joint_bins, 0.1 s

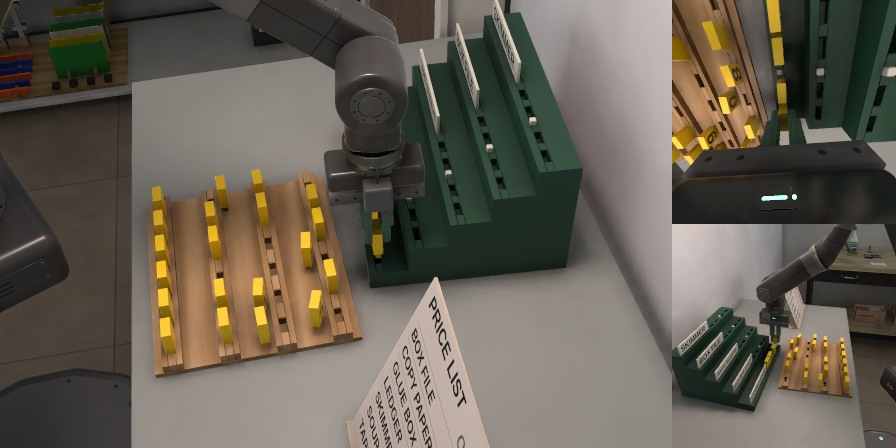R joints 34 52 75 0 53 -95, 491 -374 76, 0 1 -100, 87 -49 0, 11. Torso joints 527. Base. Camera 49 -1020 901, 36 60 -72, 82 -57 -6

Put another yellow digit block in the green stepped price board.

128 129 128 128 127 128 0 128 128 128 128
